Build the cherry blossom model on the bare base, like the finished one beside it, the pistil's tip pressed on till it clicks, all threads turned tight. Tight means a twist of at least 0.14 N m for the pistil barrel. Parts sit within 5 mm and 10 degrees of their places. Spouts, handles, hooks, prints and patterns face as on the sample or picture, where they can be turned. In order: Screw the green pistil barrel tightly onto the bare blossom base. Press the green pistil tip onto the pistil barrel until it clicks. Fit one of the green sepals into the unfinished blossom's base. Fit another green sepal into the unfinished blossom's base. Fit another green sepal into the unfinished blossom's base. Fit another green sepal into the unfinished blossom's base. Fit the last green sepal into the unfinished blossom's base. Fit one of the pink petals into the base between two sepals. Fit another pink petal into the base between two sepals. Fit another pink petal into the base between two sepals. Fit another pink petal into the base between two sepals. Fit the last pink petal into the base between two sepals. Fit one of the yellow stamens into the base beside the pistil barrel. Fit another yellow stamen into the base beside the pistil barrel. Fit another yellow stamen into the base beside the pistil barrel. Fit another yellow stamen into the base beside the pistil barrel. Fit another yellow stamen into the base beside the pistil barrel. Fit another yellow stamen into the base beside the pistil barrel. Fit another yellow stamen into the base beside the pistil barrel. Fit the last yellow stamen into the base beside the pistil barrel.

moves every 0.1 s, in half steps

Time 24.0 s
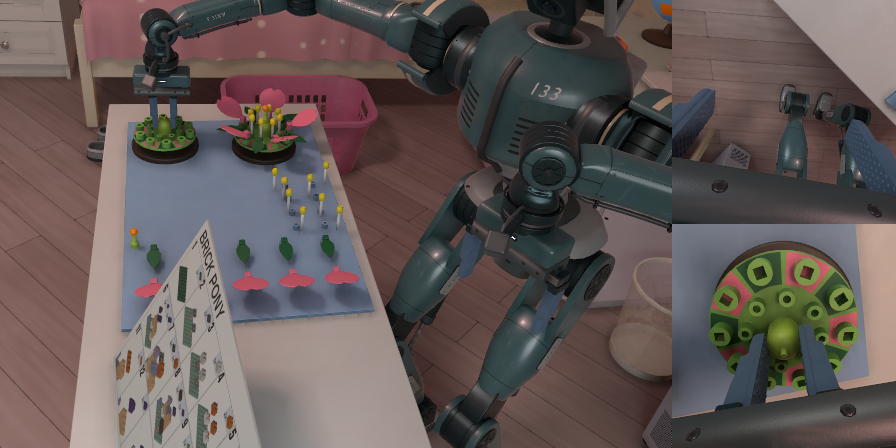C538 R428704581500600501400500494025e496632608 L568655413500600500436499577110e641611402

R500506500499614502500e502496501
R500506500498614499500 Le499508497
R500506500500614500500
R500506500500614500500
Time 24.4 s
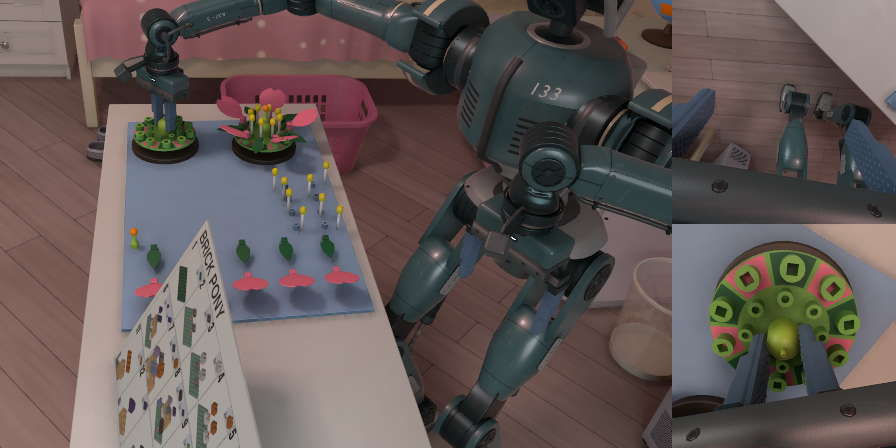C538 R428704581500600501428499569025e496632608 L569655413500600501436499577110e641612401

R500506500500614500500
R500506500500612500500e501496498
R500506500500614500500
R500506500500614500500
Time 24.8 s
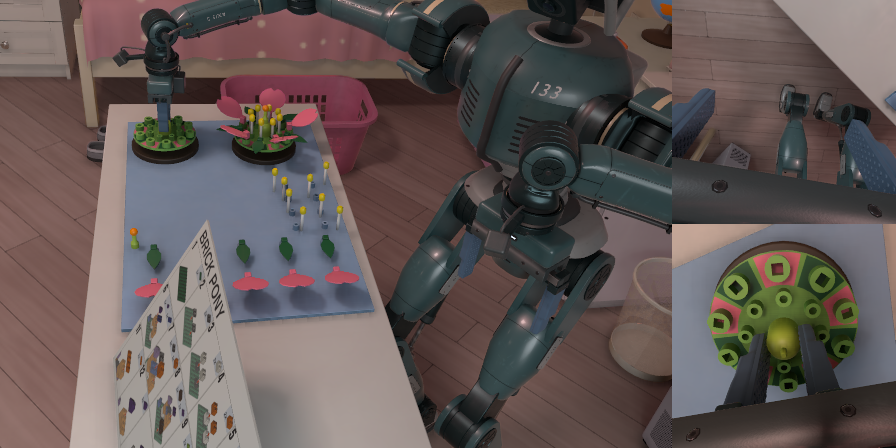C538 R428704581500600501502499600025e496631608 L568655413500600500436499577110e641612401

R500508500498612499500
R500508500498612499500
R500508500500614500500e500496500 Le502500501
R500508500500614500500e501494498
